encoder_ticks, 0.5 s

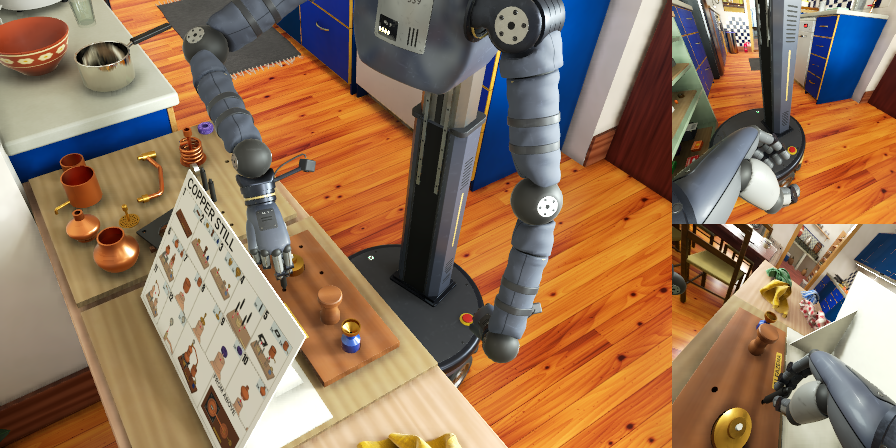R joints 63 23 -92 89 56 -38 15, 518 42 891, 1 5 -100, 52 85 5, 4, tips 15 38 124, 23 58 125, 6 55 125, -10 43 56, -22 42 51. L joints 10 26 -38 25 70 -80 -120, 113 367 584, -58 21 -79, 33 94 1, 37, tips 15 -21 124, 21 -72 126, 4 -73 125, -13 -73 121, -28 -75 109. Torso joints 798. Base. Camera 1017 637 1758, -53 -48 -70, -67 74 0
2765,2314,1004,3057,2683,1610,2223,4,15,38,124,23,58,125,6,55,125,-10,43,56,-22,42,51,2156,2341,1613,2333,2845,1134,680,37,15,-21,124,21,-72,126,4,-73,125,-13,-73,121,-28,-75,109,798,0,0,2048

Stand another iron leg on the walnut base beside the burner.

2755,2310,1002,3045,2678,1621,2218,0,16,49,120,22,50,122,6,51,123,-11,43,56,-22,42,51,2156,2341,1613,2334,2845,1134,681,37,15,-20,124,21,-73,125,4,-73,125,-13,-73,121,-28,-75,109,798,0,0,2048
